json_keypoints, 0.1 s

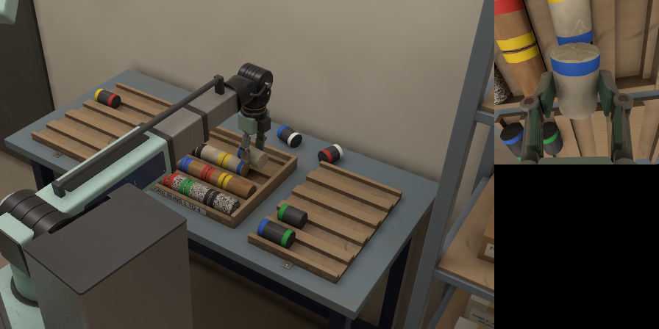R 68 -653 79, 1 0 -100, -1 -100 0, 47. Base. Camera -827 426 1082, 52 -61 -60, -76 -65 1
{"arm": {"points": [66.8, -652.8, 198.5, 68.1, -619.4, 78.6, 67.3, -685.9, 78.4]}, "base": [0.0, 0.0, 0.000]}

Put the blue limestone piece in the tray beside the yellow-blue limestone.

{"arm": {"points": [50.0, -658.1, 194.6, 47.1, -631.3, 74.5, 53.2, -685.6, 74.6]}, "base": [-0.1, 0.0, 0.000]}
